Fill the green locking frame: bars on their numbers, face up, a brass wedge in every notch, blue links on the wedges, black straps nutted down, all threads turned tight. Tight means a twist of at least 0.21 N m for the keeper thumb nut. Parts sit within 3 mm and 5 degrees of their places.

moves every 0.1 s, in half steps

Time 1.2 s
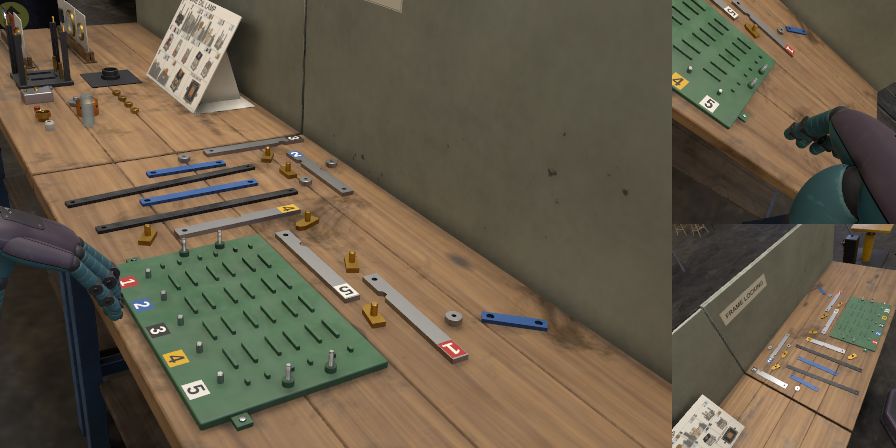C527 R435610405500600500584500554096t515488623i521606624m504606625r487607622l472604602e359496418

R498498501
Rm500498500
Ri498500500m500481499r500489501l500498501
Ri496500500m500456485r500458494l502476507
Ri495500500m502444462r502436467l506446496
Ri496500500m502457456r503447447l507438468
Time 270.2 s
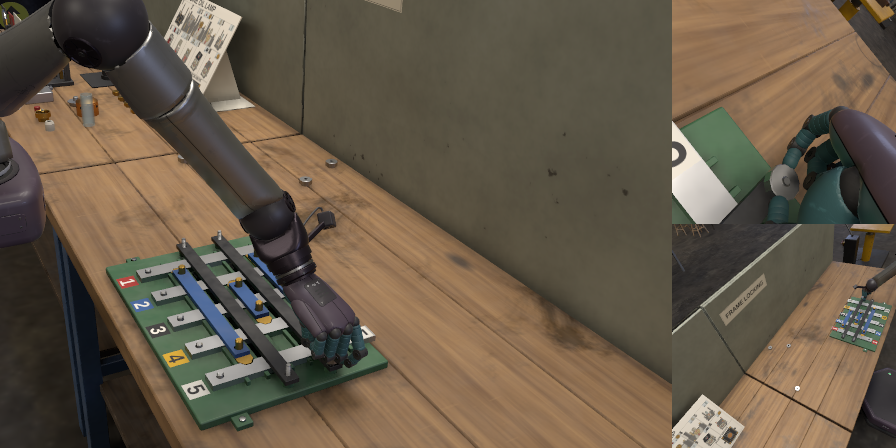C527 R509667466500600500576500435014t517526607i519565609m506544564r490541557l479540552e442546450

R498500501500542500500
R498500501500542500500e520520516
R498500501500542500500m500501500r500502499l500501499
R498500501500544500500
R498500501500544500500
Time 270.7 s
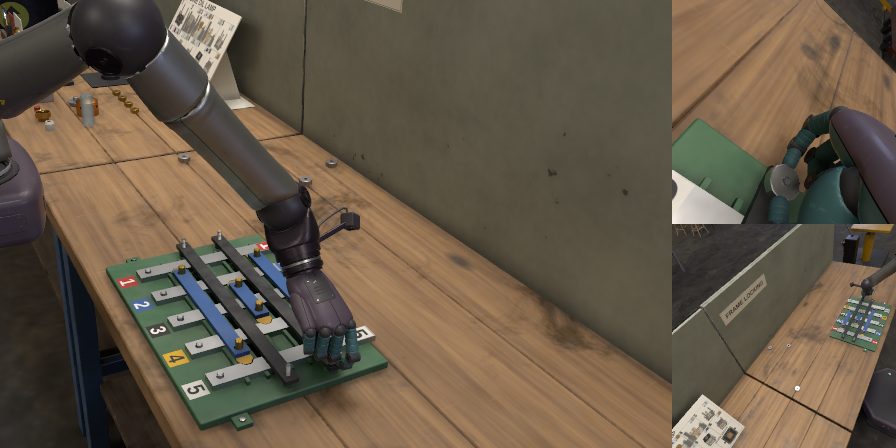C527 R509667466500600500553500415014t517526607i519565609m506545563r490543556l478542551e446549453

R498500501500544500500
R498500501500542500500
R498500501500542500500
R498500501500542500500
R498500501500544500500
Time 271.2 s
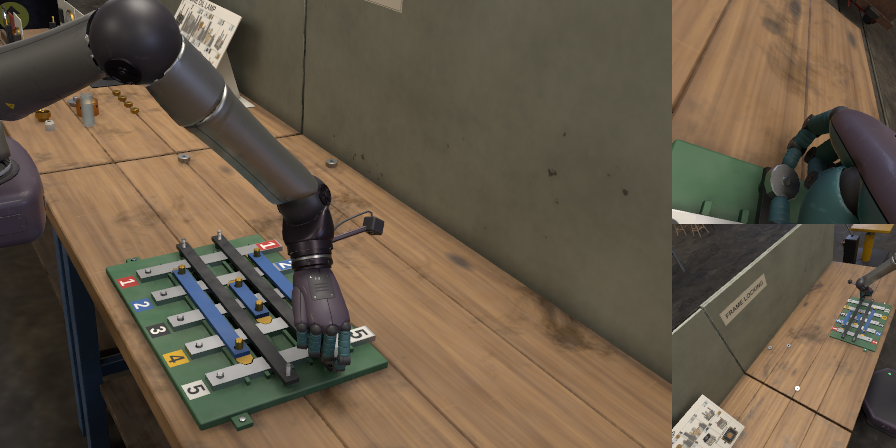C527 R509667467501600500525500403014t516526607i519565609m506545563r490543556l478542551e449552457

R498500501500544500500
R498500501500544500500
R498500501500542500500
R498500501500542500500
R498500501500542500500t504518491
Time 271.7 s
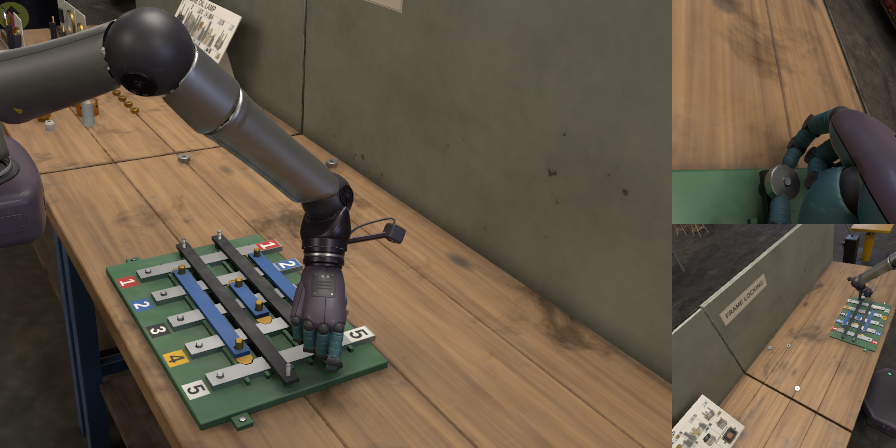C527 R509667467501600500495500400014t515526607i519565609m506545563r490543556l478542551e452556460

R498500501500544500500
R498500501500544500500
R497500499500544500500
R497500499500538500500
R497500499500530500500
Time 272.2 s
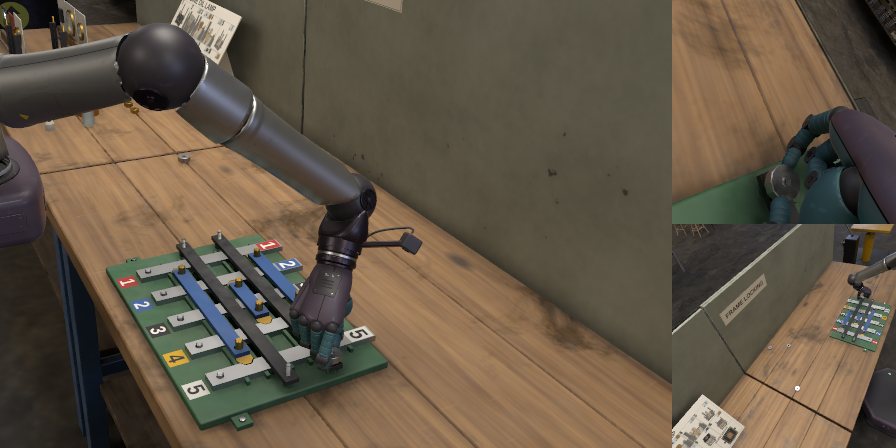C527 R509667467500600500466500406014t515526607i519565609m506545563r490543556l478542551e454561462

R499500498500522500500t506518491i502481489
R499500498500516500500
R497500499500514500500
R497500499500514500500
R497500499500516500500
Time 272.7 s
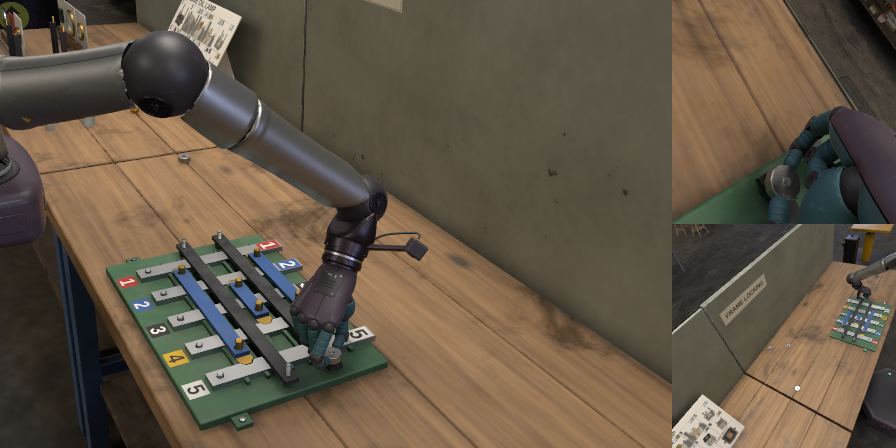C527 R508667467500600500454500411014t517526607i518565608m506545563r490543556l478542551e455563462

R499500498500516500500
R499500498500516500500
R499500498500516500500
R499500498500516500500
R499500498502516499500
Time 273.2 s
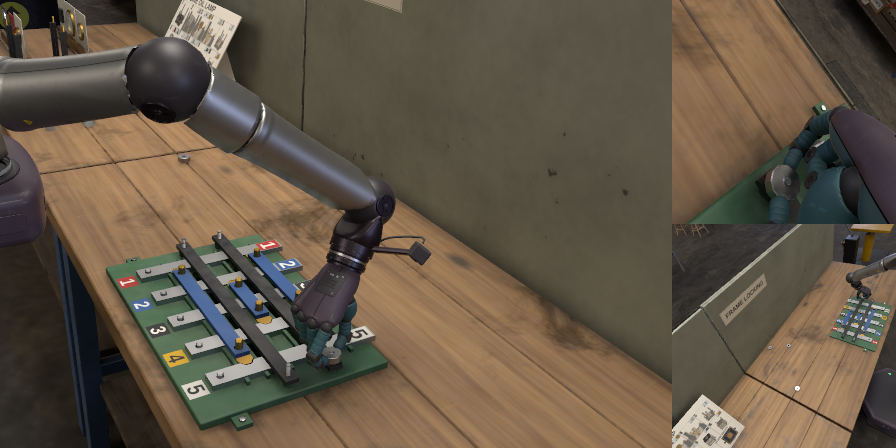C527 R508667467500600499445500416014t516526607i518565608m506545563r490543556l478542551e456565463

R497500499502516499500
R497498499500496500500
hold
hold
hold
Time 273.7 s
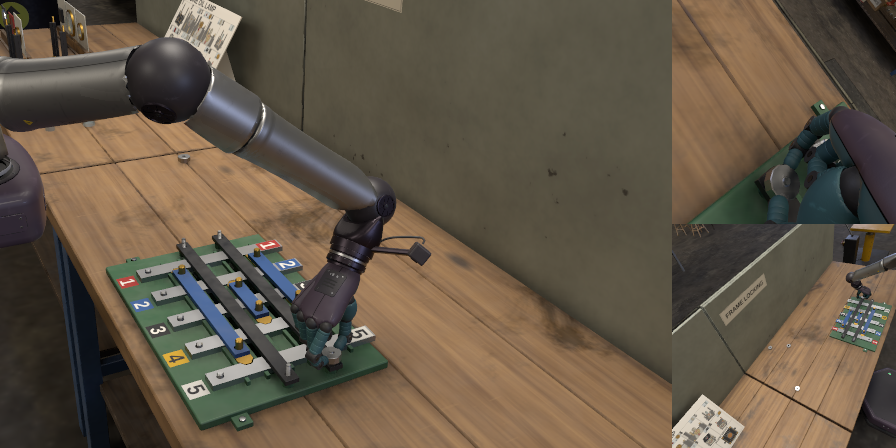C527 R508667467500600499445500416014t517526607i518565608m506545563r490543556l478542551e456565463

hold
R499498498500494500500
R499498496500482500500
R499498496502460499500
R501498494502440499500
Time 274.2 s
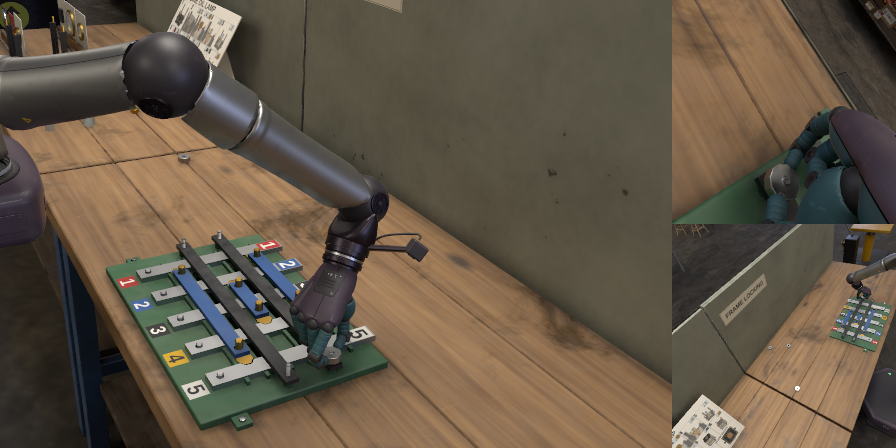C527 R508667467500600500457500410014t520526607i517565608m506545563r490543556l478542551e455563462

R501498494500416500500
R503498493500400500500
R504498492500388500500
R506498494500384500500
R507498496499382498500t498518492
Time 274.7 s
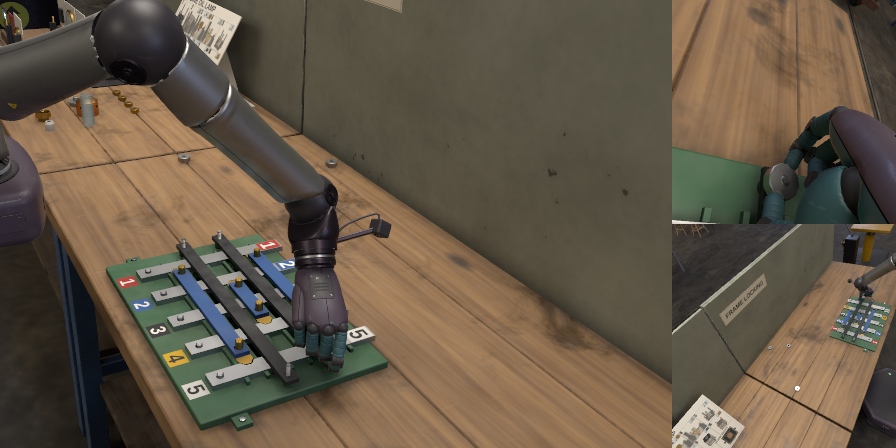C527 R508667466500600500527500404014t522526607i517565608m506545563r490543556l478542551e450552458

R507500496499384498500e457458456
R505500497500394500500e458468454
R503500498500408500500
R503500498500432500500
R502500499500452500500
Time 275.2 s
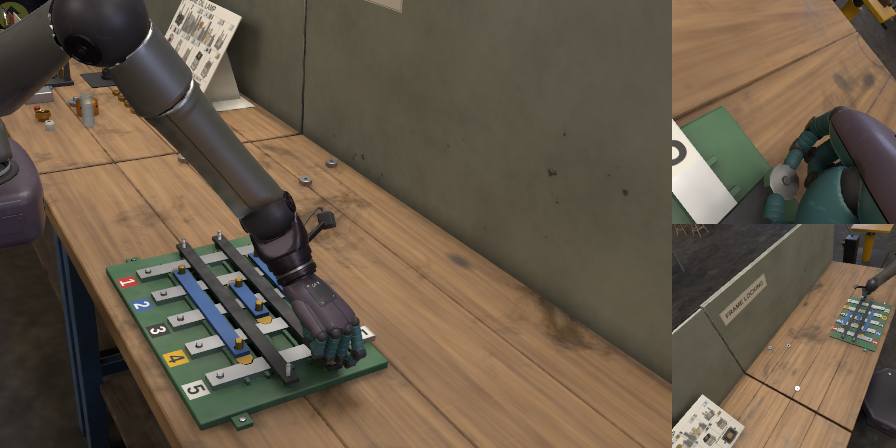C527 R509667466500600500581500441014t520526607i517565608m506545563r490543556l478542551e442545450

hold
hold
R502500499499496498500
Rt498518491
hold
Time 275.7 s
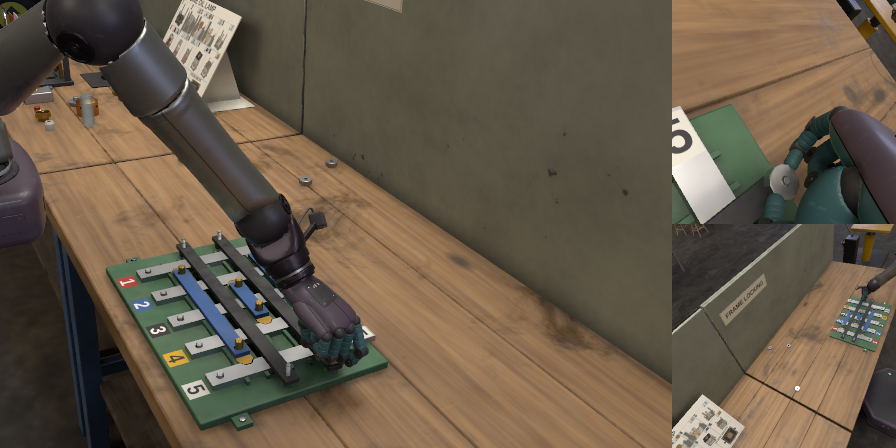C527 R509667466500600500585500447014t520526607i517565608m506545563r490543556l478542551e440544449

hold
R500498500500500500500
hold
hold
hold
R497498499
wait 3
Rt498513494i503486493
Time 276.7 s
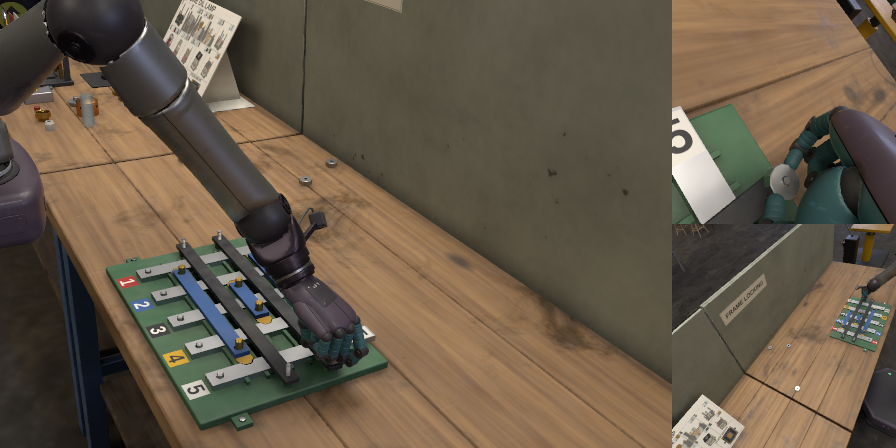C527 R509667466500600500585500447014t520526607i518565608m506545563r490543556l478542551e440544449

Rt499504498i501495498
Rt500499500i500501500
Rt500496501i499503500
Rt499494500i499507500m500500501
Rt497493500i499508499m500499505r500499502l500499501
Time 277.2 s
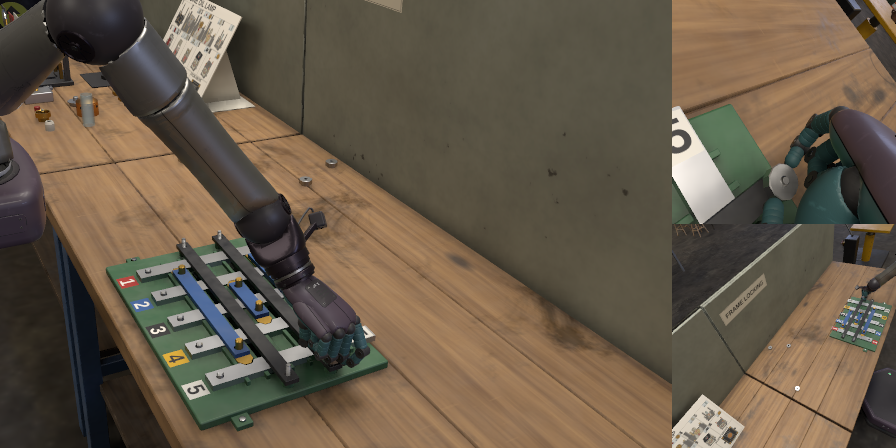C527 R509667466500600500585500447021t520521608i517570609m506545563r490543556l478542551e440544449

Rt497498499i499505499m500500506r500498506l501498505
Rt498501499i500501499m500500506r500498504l500498504
Rt499503499m500500506r500499507l501498506
Ri500499500m500499505r500499505
Rm500499504l501499504
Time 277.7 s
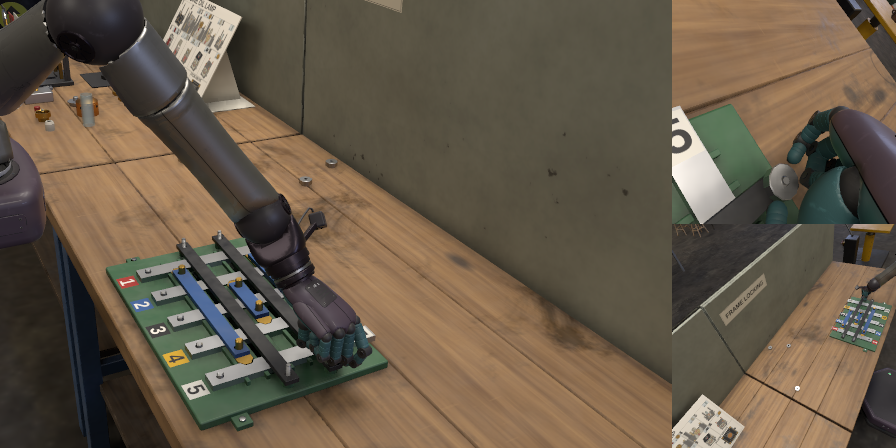C527 R509667466500600500585500447022t517522606i517572608m506544573r490540564l479539558e440544449

Rr500500502
R498498501r500500501
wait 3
R500488500
R501476502
R499462510500496500500
R496456527500494500500t500497500i500502500
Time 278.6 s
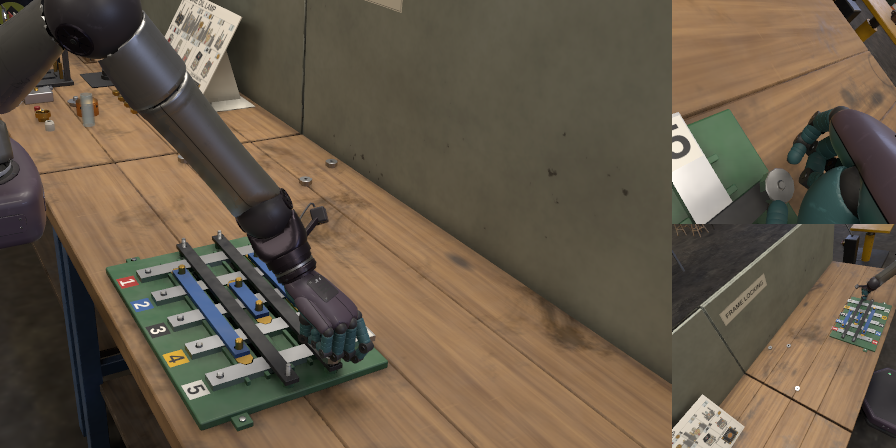C527 R510664466500600500585500448021t517522606i517572608m506544574r490540566l479539559e439542450

R492464553500488500500
R489478581500482500500e505486523
R487492611500476500500
R485496634500470500500
R484498647502468499500
